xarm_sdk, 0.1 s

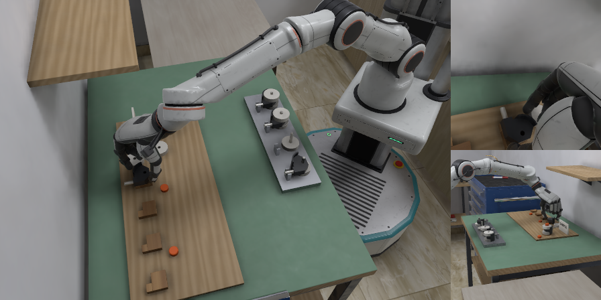R 764 -427 54, 11 1 -99, 7 -100 0, 35, tips 22 27 177, 22 106 178, 9 62 106, -14 57 94, -30 55 85. Base. Camera 1125 85 827, -53 -36 -77, -55 84 -1
arm.set_servo_cartesian([764.0, -427.4, 54.4, -179.8, -6.6, 3.9])
arm.set_gripper_position(218)
arm.move_thumb(21.6, 27.5, 176.6)
arm.move_index(21.9, 105.8, 178.3)
arm.move_middle(9.0, 61.5, 105.5)
arm.move_ring(-13.9, 57.3, 94.0)
arm.move_little(-30.2, 55.2, 84.8)
base.move(0.0, 0.0, 0.0)

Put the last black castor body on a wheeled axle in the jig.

arm.set_servo_cartesian([764.4, -427.3, 46.1, -179.8, -6.8, 3.8])
arm.set_gripper_position(217)
arm.move_thumb(21.5, 27.4, 176.6)
arm.move_index(21.8, 105.8, 178.3)
arm.move_middle(8.9, 61.6, 105.7)
arm.move_ring(-13.9, 57.5, 93.6)
arm.move_little(-30.2, 55.5, 84.4)
